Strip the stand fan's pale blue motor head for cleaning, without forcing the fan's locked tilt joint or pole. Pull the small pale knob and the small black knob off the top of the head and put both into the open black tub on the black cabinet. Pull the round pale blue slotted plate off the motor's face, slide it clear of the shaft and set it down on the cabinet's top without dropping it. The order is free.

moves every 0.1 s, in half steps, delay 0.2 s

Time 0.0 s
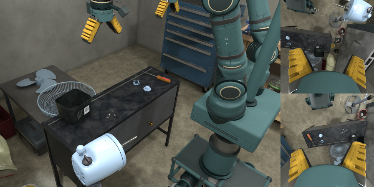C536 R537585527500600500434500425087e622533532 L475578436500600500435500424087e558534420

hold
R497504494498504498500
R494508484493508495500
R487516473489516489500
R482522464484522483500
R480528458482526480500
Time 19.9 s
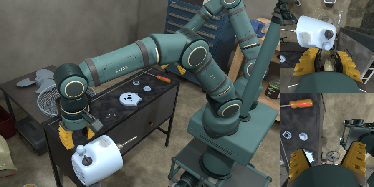C536 R562681563503600506590500456087e617570556 L465628370500600500425500434038e540572408

hold
hold
L502520500500498500500
L506538497
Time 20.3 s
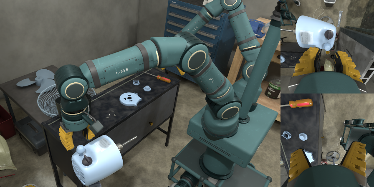C536 R562681563503600506590500456087e618571555 L465629370500600500425500434038e540574408

L504544498500498500500
L500538498
L500528500
L500516500
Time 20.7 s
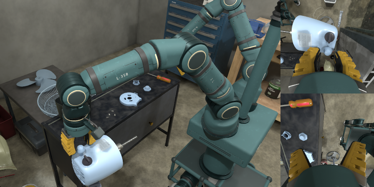C536 R562681563503600506590500456087e618571556 L465635369500600500426500433038e540574407

L502508500
L500506500
hold
hold
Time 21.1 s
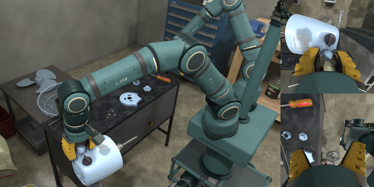C536 R562681563503600506590500456087e618571556 L465639369500600500426500433038e539574407

L500500500500500500461
hold
hold
hold
hold
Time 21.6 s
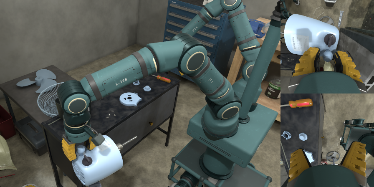C536 R562681563503600506590500456087e618571556 L465640369500600500426500433038e539574407

hold
L500500500
L500496500
L500492502
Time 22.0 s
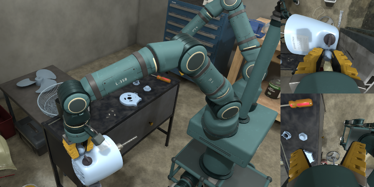C536 R562681563503600506590500456087e618571556 L465639369500600500426500433017e539574407

L500484502
L500474502
L502456502
L502454500
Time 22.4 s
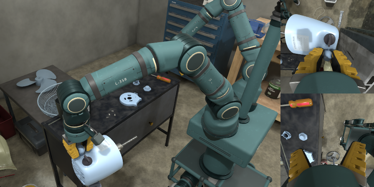C536 R561681563503600506590500456087e618571556 L465639369500600500426500433017e539574407

L500462498
L500474498
L500488500
L500496500
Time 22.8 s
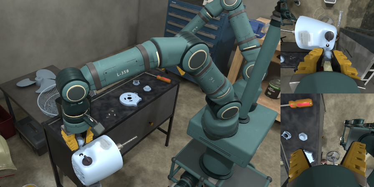C536 R562681563503600506590500456087e618571556 L465630369500600500426500433016e540573408

hold
hold
L492498521498506500500
L482496546496514502500
L471494573494520505500
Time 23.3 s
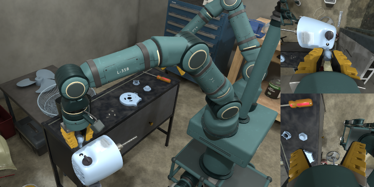C536 R562681563503600506590500456087e618571556 L465628369500600500426500433016e540573408

L467496590494526505500
L464504598494528505500
L462512600495530507500
L460520602495530507500
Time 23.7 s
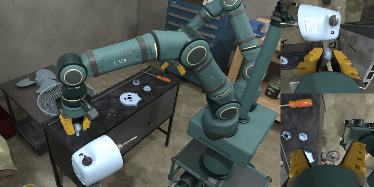C536 R562681563503600506590500456087e618571555 L460627383497600497417496444016e541571412

L462528600495528507500
L464540598495526507500
L465544594495526507500
L463548596494528505500
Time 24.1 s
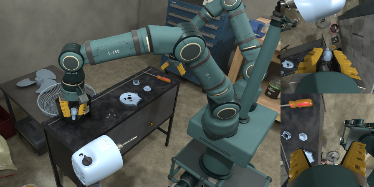C536 R562681563503600506590500456087e618571555 L453631404492600494408491462016e539570417

L463550594494528505500
L463552594495526507500
L465550592495526507500
L467548592495526507500
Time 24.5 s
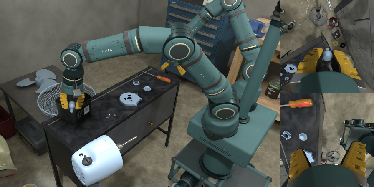C536 R562681563503600506590500456087e618571555 L446641424487599492403486482016e534573423

L467548592495526507500
L465550594494526505500
L465550592494526505500
L465552594495526507500
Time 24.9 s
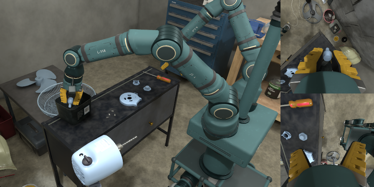C536 R562681563503600506590500456087e618571555 L439651443482598491402482501016e527579431

L465548590497526506500
L465550594497526506500
L465550594495526507500
L465550594495526507500
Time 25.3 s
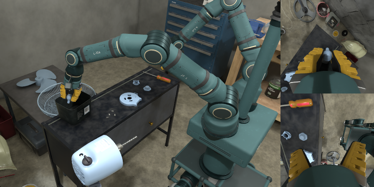C536 R562681563503600506590500456087e618571555 L432662463477597491404479520016e519588441

L465550594495526507500
L465550592495526507500
L467548590495526507500
L470542579494522505500
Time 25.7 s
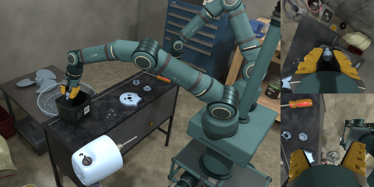C536 R562681563503600506590500456087e618571555 L425672482471596492411476538016e513601453

L476532561496518504500
L484522542498512504500
L490514523498506502500
hold
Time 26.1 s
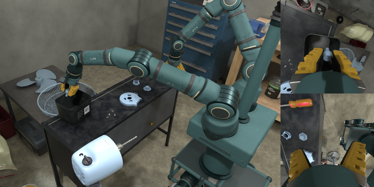C536 R562681563503600506590500456087e618571555 L419681499467594494419475553016e509617465

L498502502500502500500
hold
hold
L500520500
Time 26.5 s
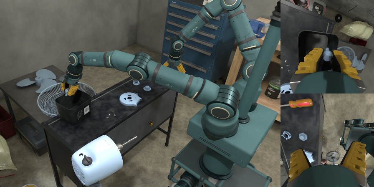C536 R562681563503600506590500456087e618571556 L418683502466594494421475555016e509622468

L500544498
L500566498
L500574498
L500580500
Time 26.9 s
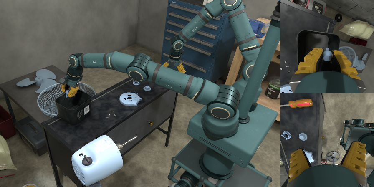C536 R562681563503600506590500456087e618571556 L418687502466594494421475556016e508624468

L500578500
L500576500
L498568500
L500554500
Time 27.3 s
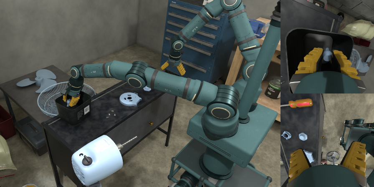C536 R562681563503600506590500456087e618571556 L418703502467594494421475556016e507634469

L500536500
L500518500
L500514500
L500508500
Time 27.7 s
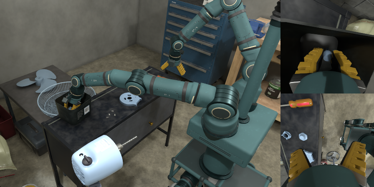C536 R562681563503600506590500456087e618571556 L418714501466594494421475556016e508644470

L500506500500502500528
hold
L500500500500500500500
hold
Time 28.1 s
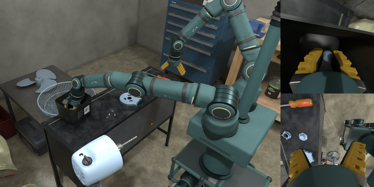C536 R562681563503600506590500456087e618571556 L418716501466594495421475556016e508646470

hold
hold
hold
hold
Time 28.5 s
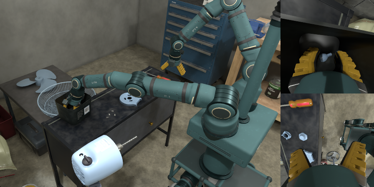C536 R562681563503600506590500456087e618571556 L418716501466594495421475556039e508646470

L500478500
L500450500
L500418500
L502402500
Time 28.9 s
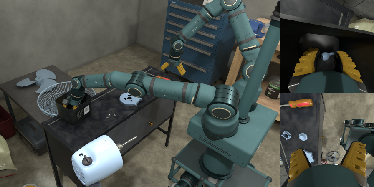C536 R562682563503600506590500456087e618571556 L418715501466594495421475556039e508645470

L500390500
L502388496
L506390483
L513398467500502496503
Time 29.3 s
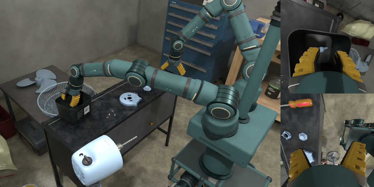C536 R562681563503600506590500456087e618571556 L418696501466594495421475556039e508628468

L522412443501504494500
L529426425501504492500
L535444410501504492500
L537456406499506492500
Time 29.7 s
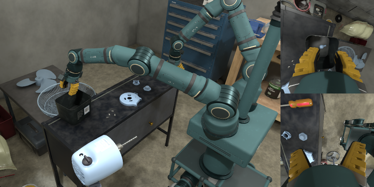C536 R562682563503600506590500456087e618571556 L420675495468594495422476557039e510610461

L536460402499506492500
L536462402501506490500
L538460400501506490500
L536460402499506490500
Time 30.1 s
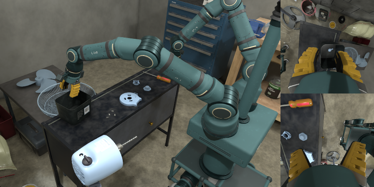C536 R562681563503600506590500456087e618571556 L427664476472596497423480560043e516593446

L536460402499506492500
L537462404501506492500
L538460402501504490500
L539460404499504490500
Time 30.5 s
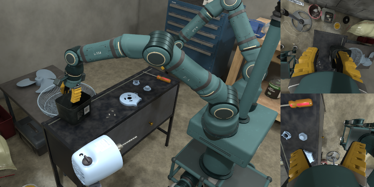C536 R562681563503600506590500456087e618571556 L435656455478597498424484563043e523583432

L536460402499506492500
L537460404501506492500
L537460404501506490500
L537460404499506490500
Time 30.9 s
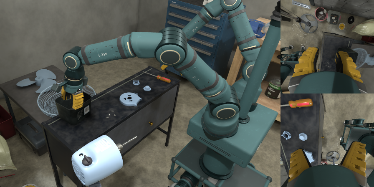C536 R562682563503600506590500456087e618571556 L443647434483599499426489566043e531576422

L536458402499506492500
L538458402501504492500
L538460400501504492500
L538460402499506492500
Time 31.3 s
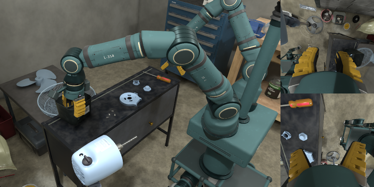C536 R562682563503600506590500456087e618571556 L450639414490599499428493569043e538572415

L538462402499506490500
L538464400499506492500
L538474398499504492500
L538484398499504494500
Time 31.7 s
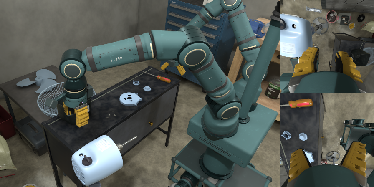C536 R562681563503600506590500456087e618571556 L458630394495600500431497572043e542571410

L537500404
L533510412500502498500
L525514433
L518512454
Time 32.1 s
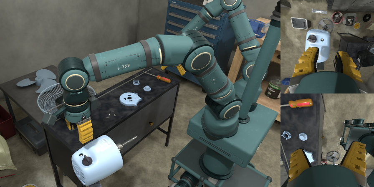C536 R562681563503600506590500456087e618571556 L465627373499600500433499574043e544572405

L510508475
L507504485
L503502494
L502502496
